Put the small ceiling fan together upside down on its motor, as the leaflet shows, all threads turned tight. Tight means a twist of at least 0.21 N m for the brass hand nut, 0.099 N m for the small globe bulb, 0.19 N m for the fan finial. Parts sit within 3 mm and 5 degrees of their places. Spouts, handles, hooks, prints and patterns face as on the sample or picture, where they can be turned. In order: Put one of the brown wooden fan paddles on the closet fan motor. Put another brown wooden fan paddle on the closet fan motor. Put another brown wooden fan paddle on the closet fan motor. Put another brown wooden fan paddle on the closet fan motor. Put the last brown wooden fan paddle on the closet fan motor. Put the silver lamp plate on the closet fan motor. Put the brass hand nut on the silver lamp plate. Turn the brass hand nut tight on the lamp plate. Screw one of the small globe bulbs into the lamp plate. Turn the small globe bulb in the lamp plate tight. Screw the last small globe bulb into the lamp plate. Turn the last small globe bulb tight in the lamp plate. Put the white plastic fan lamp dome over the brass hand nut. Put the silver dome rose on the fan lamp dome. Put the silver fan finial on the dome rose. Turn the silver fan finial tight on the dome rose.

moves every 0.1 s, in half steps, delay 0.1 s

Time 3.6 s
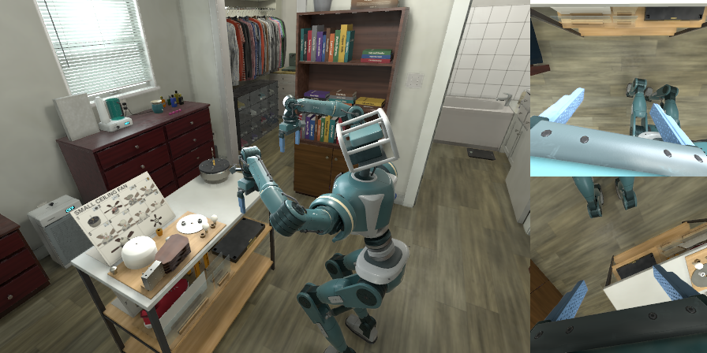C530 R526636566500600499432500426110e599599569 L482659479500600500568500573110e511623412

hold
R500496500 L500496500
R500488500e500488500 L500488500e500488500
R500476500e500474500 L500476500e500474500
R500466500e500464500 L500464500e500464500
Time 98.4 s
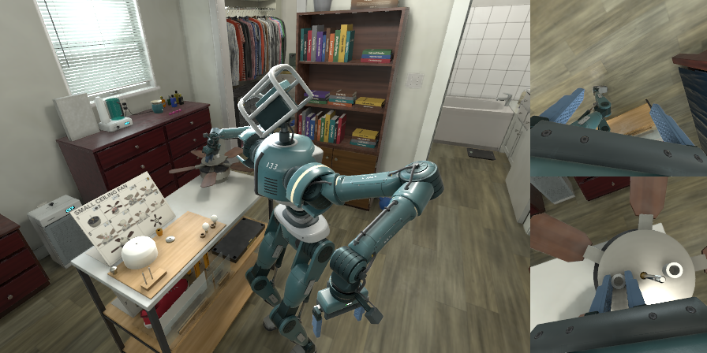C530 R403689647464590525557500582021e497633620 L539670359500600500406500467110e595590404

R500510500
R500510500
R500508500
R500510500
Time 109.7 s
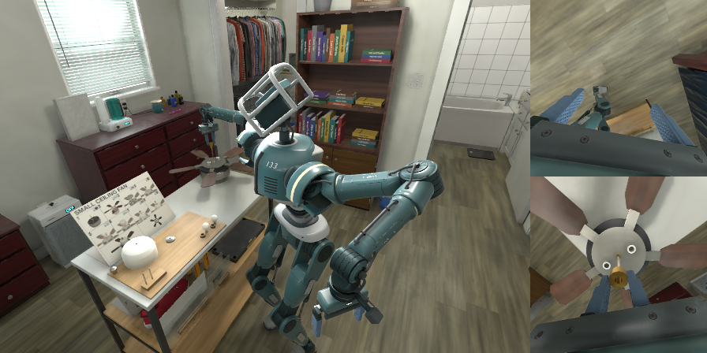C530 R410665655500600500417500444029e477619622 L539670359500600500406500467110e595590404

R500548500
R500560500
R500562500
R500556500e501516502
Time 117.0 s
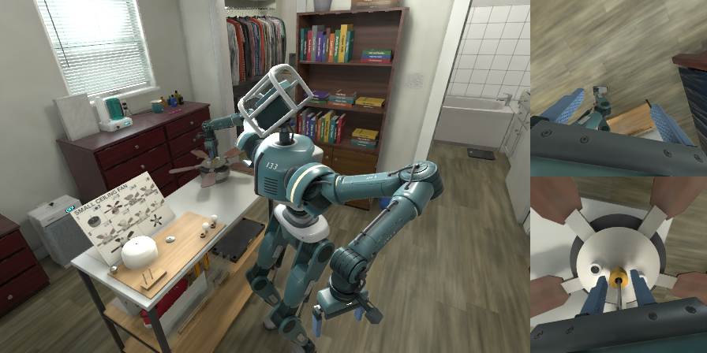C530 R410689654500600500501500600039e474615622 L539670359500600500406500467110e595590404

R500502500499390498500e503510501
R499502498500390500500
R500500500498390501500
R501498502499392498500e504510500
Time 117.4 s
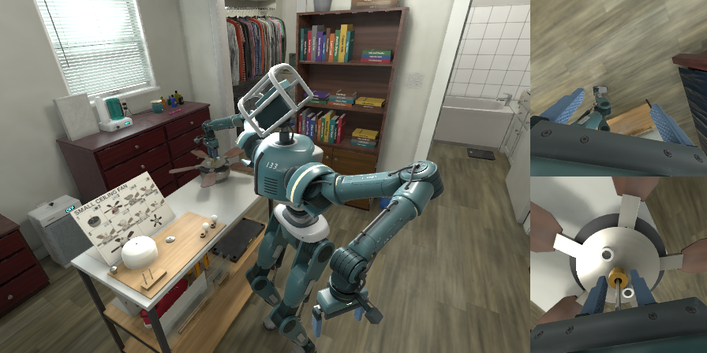C530 R410689654500600500426500567039e475616622 L539670359500600500406500467110e595590404

R500500500499390498500
R500500500499390498500
R500500500499390498500
R499500498499398498500e504510500
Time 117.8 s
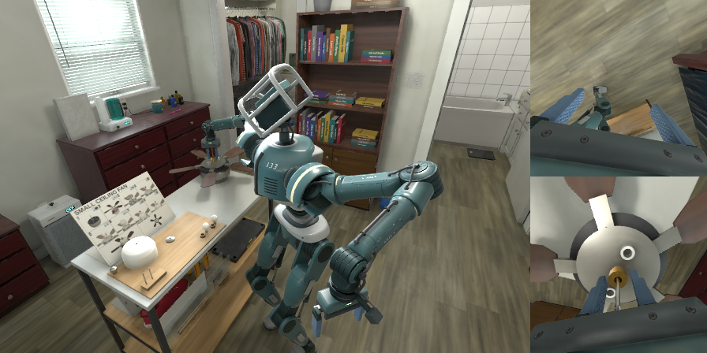C530 R410689655500600500400500490039e475618622 L539670359500600500406500467110e595590404

R500500500500436500500
hold
R500500500500498500500
R500500500
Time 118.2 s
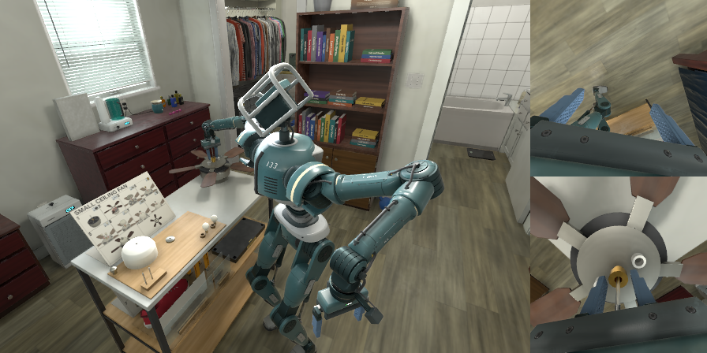C530 R410689655500600500417500444039e476619622 L539670359500600500406500467110e595590404

R500500500500508500461
R500500500500546500500
R500500500500588500500
R500500500501606502500
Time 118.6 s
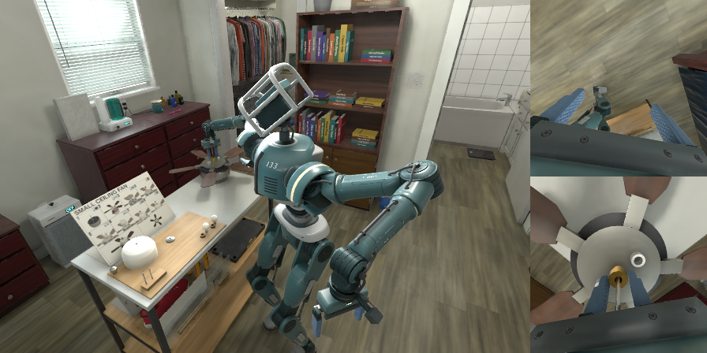C530 R410689655500600500409500458030e476618622 L539670359500600500406500467110e595590404

R499500498501608502500e500498500
R497500499501610502500
R497500499501610502500
R497500499501610502500e502496499
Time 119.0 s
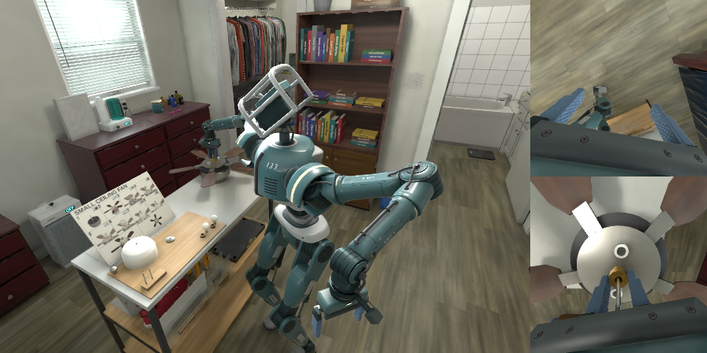C530 R410689655501600500407501537029e475617622 L539670359500600500406500467110e595591404

R497500499504610503500
R497500499504608503500
R497500499504610503500
R496500502504610503500e502496499
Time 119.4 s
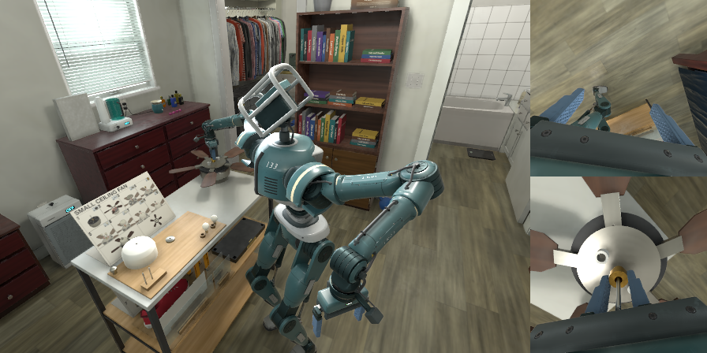C530 R410689655501600499466501594029e475615622 L539670359500600500406500467110e595590404

R496500502504610503500
R496500502505610502500
R496500502504608500500
R496500502504610500500e497494499
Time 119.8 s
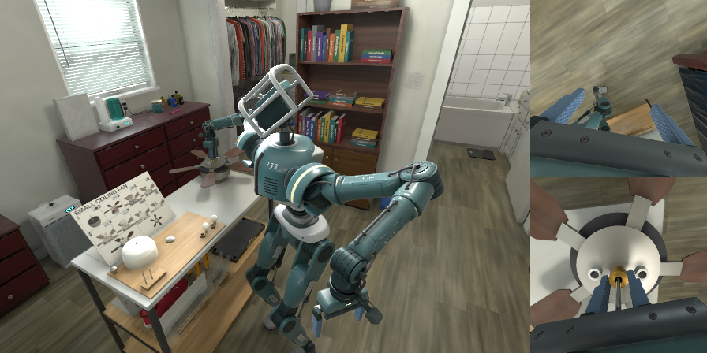C530 R410689654500600499547501588029e474614621 L539670359500600500406500467110e595591404

R496500502504610500500
R496500502503610501500
R497500504503610501500
R497500504502610499500
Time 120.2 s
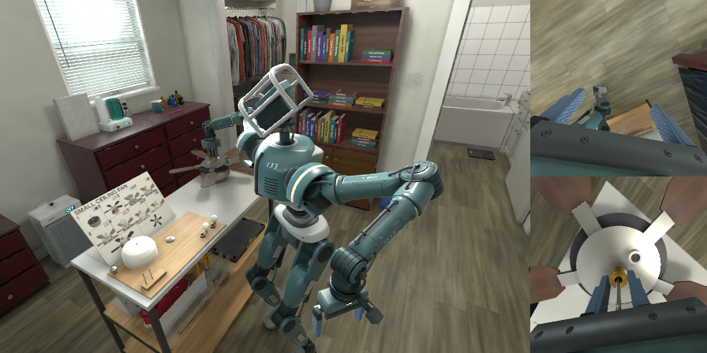C530 R410689654500600499597501525029e473612621 L539670359500600500406500467110e595590404

R497500504503608501500e495492498
R499500503503608501500
R499500503502610499500
R499500503503610501500e495490498
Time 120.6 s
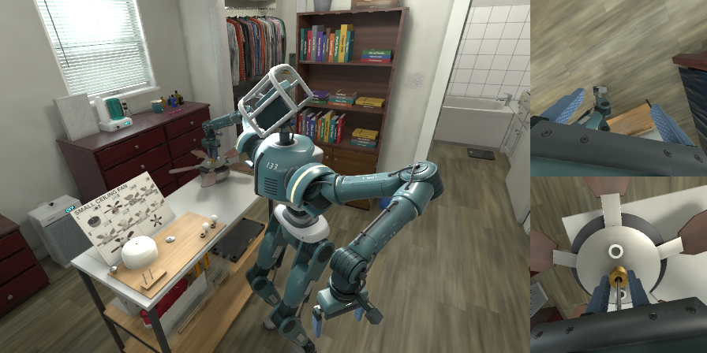C530 R410689654500600499584500445029e472609620 L539670359500600500406500467110e595591404

R499500503503610501500
R498500501503610501500
R498500501503602501500
R498498501503564501500
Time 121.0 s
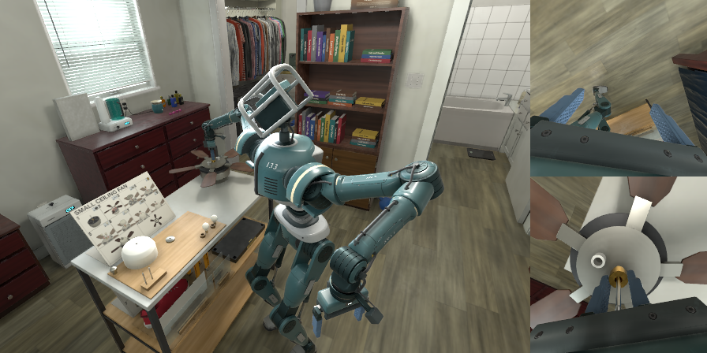C530 R410689654500600499515499401029e470607620 L539670359500600500406500467110e595590404

hold
hold
hold
R498498501502454499510e508510503
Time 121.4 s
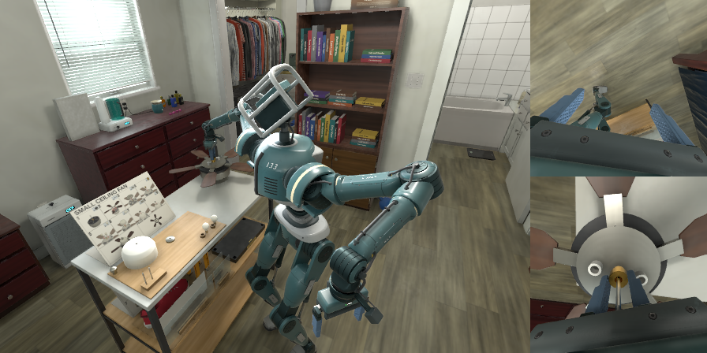C530 R410689654500600499486499401029e469605619 L539670359500600500406500467110e595590404

R498498501502406499500
R500500500502390499500
R503502501502390499500e511510504
R503500501499392498500
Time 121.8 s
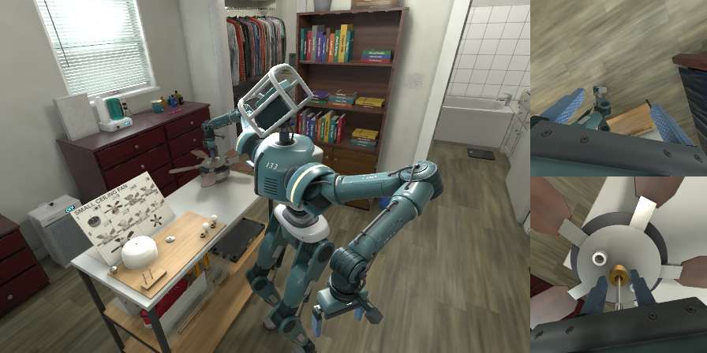C530 R409689654500600500541500409039e471607620 L539670359500600500406500467110e595590404

R500500500499390498500
R500502500500390500500e506512504
R500500500500390500500
R501500502499390498500e510516502
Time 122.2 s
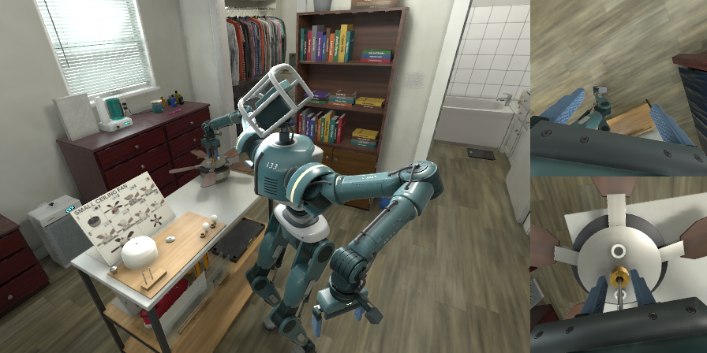C530 R410689654500600500595500469039e472610621 L539670359500600500406500467110e595590404

R500500500499390498500
R500500500499390498500
R500500500500392500500
R500500500500392500500e505508502
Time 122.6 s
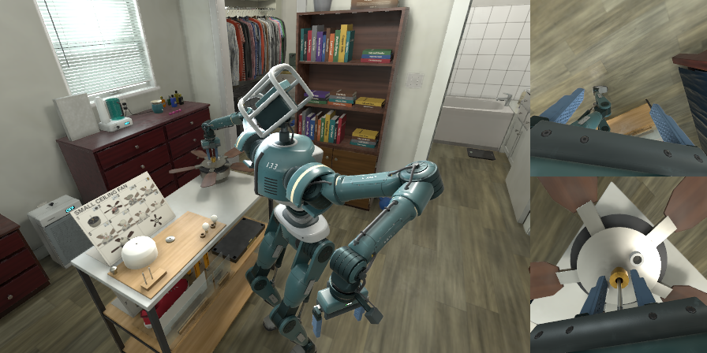C530 R410689655500600500587500550039e473612621 L539670359500600500406500467110e595590404

R500500500499390498500
R500500500499390498500e505514502
R500500500500390500500
R500500500500390500500
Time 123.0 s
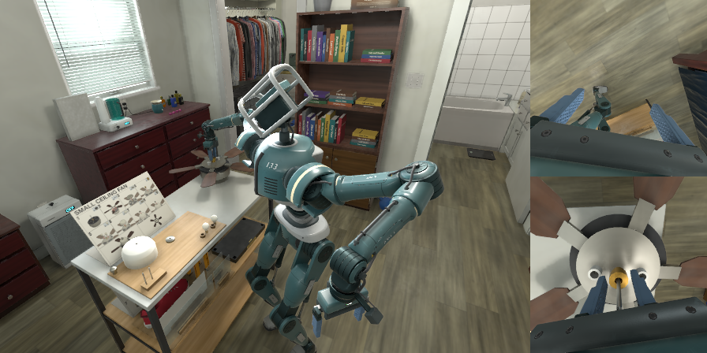C530 R410689655500600500521500598039e474615622 L539670359500600500406500467110e595590404

R500500500499390498500
R500500500499390498500e503510501
R500500500499390498500
R502500499499390498500
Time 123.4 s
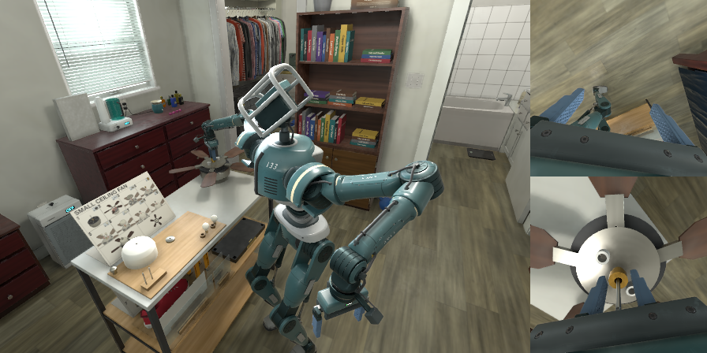C530 R410689655500600500442500581039e475616622 L539670359500600500406500467110e595590404

R500500500499392498500e504510500
R500500500499392498500
R500500500497390499500
R500500500497390499500e504510500
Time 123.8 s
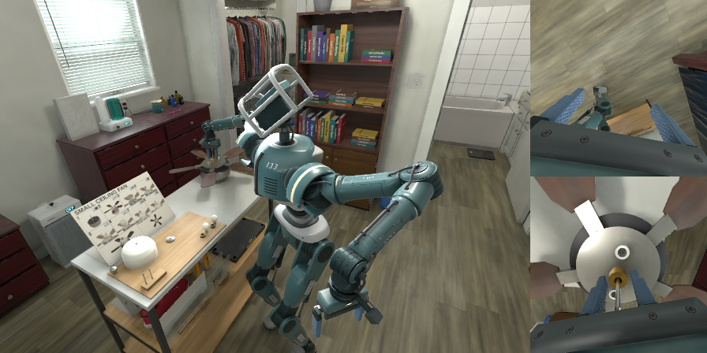C530 R410689654500600500401500512039e475618622 L539670359500600500406500467110e595591404

R500500500500398500500
R501502502500436500500
hold
hold
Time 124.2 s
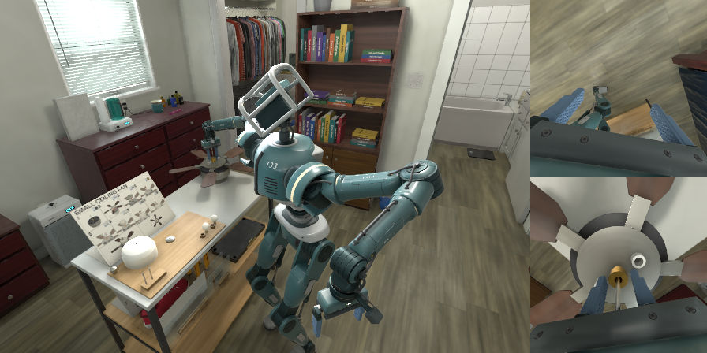C530 R410689655500600500416500446039e476619622 L539670359500600500406500467110e595590404

R499498498500500500500
hold
R500500500500508500461
R501502502500546500500
